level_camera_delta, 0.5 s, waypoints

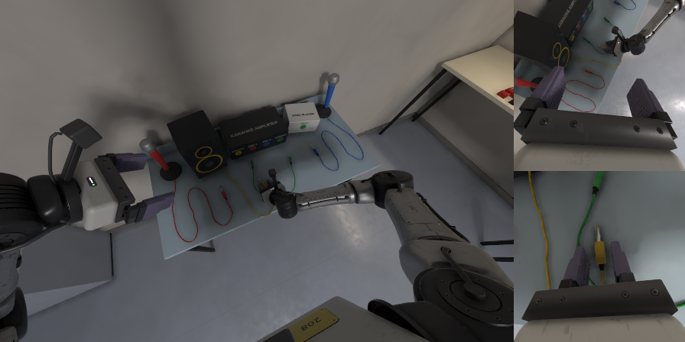R 38 715 275, -39 65 66, 86 0 51, 34. L -201 301 127, 53 67 52, 66 6 -75, 94. Camera 743, 0 90 44, 100 0 0

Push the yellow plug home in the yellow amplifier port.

R498506504500501500466 L500500500
